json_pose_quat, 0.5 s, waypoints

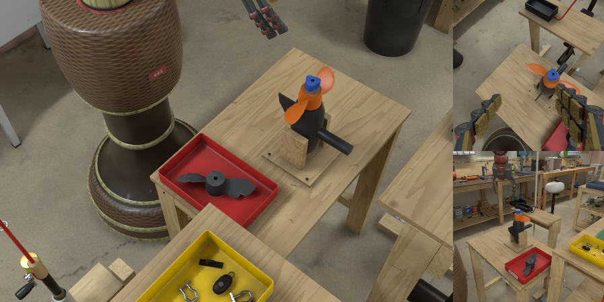R 527 124 428, 28 41 -87, 76 -65 -6, 90. Camera 1144 -529 1162, -46 37 -81, 67 74 -4
{"arm": {"position": [0.527, 0.124, 0.428], "rotation": [0.134, -0.882, -0.395, -0.220], "gripper": 0.090}}

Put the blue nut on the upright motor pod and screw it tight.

{"done": true}
